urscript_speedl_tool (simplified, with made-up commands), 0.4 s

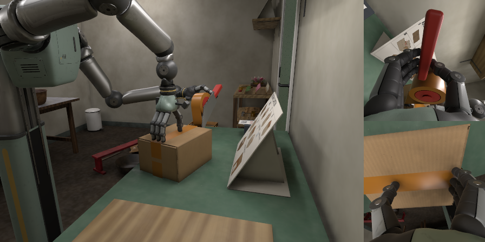R -54 277 863, 0 100 -1, -59 0 -81, 110, tips 0 -65 144, 23 63 146, 0 63 146, -23 63 146. L 140 190 1151, 78 2 -63, -24 -92 -32, 16, tips 0 18 144, 23 -14 146, 0 -16 147, -23 -17 147. Base. Camera 427, -1 26 97, 100 3 0

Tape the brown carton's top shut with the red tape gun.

right: speedl(in_tool([0.000, 0.000, 0.000, 0.00, 0.00, 0.00]), a=5)
right: rq_move(34)
right: set_thumb([0.000, 0.001, 0.003])
right: set_index([0.000, 0.000, 0.000])
right: set_middle([0.000, 0.000, 0.000])
right: set_ring([0.000, 0.000, 0.000])
left: speedl(in_tool([-0.006, 0.007, 0.001, -0.03, 0.00, -0.64]), a=5)
left: rq_move(252)
left: set_thumb([0.000, 0.000, 0.000])
left: set_index([0.000, -0.003, 0.001])
left: set_middle([0.000, 0.000, 0.000])
left: set_ring([0.000, 0.004, -0.004])
set_base([0.000, 0.000, 0.000])
